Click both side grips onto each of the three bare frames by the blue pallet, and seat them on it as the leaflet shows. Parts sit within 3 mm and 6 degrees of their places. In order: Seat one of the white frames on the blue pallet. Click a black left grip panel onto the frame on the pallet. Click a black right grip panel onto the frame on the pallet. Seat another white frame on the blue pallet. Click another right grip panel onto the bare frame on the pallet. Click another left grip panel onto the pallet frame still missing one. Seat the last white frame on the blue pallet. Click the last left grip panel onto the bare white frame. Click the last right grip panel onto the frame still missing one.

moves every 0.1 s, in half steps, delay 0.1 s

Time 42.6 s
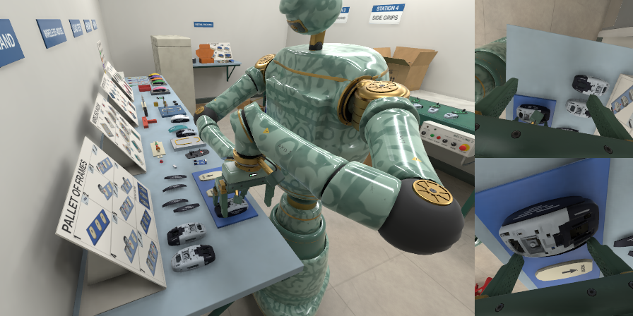C530 R496642415489596526408500462094e472581463 L509600358500600500406500465103e557552306

R497502505446500478500
R497498503466500489500
R499498502488500497500
R501500498
hold
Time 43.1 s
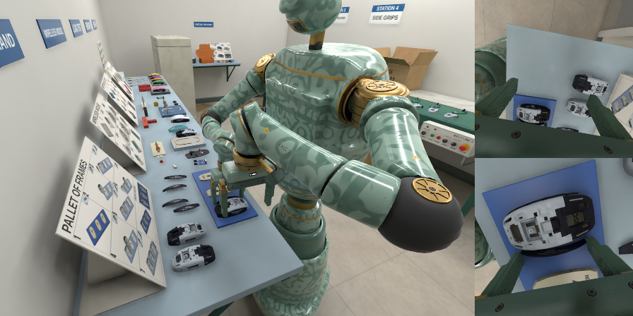C530 R496642415502600495408500462094e474592488 L509600358500600500406500465103e558552306

R500498500500500500507
R501500498503500503500
R501500496507500504500
R501502496505500503500
R502504499
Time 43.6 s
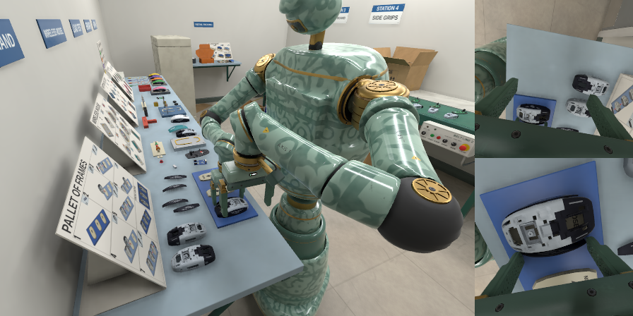C530 R496642415500600498408500462093e474592485 L509600358500600500406500465103e558552306

hold
R501502502500500500510
R501502502502498501507
hold
R502500501500500500500
